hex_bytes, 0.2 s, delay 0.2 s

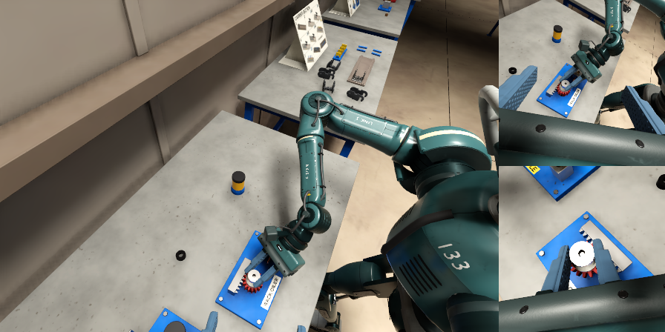R 61 656 233, -60 70 -39, -54 0 84, 29. L 39 410 72, 17 44 88, 98 -9 -15, 110. Base. Camera 736, 6 74 67, 100 -7 0

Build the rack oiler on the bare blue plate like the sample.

7DF80081D800800800CCA800800800800800800000800800800
